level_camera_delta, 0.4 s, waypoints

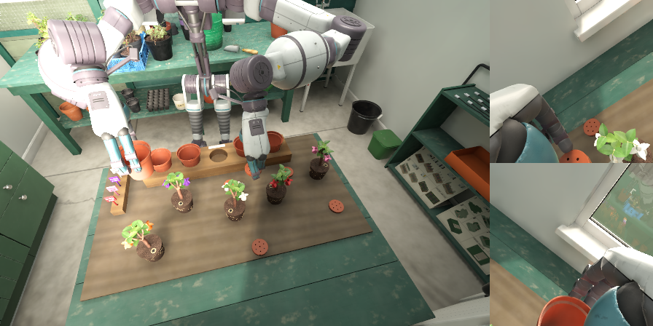R -290 409 384, 0 100 -1, 33 -1 -94, 83, tips 22 6 154, 30 110 155, 6 109 155. L 17 509 419, 0 100 9, -22 -8 97, 27, tips 21 -27 153, 22 -92 154, 9 -56 78. Base. Camera 733, -1 76 64, 100 1 0

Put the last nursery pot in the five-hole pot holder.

R586508608501493499485t501510500i500493500m500496500 L541531622507555501485t500491499i501509499m500500500 B500500500
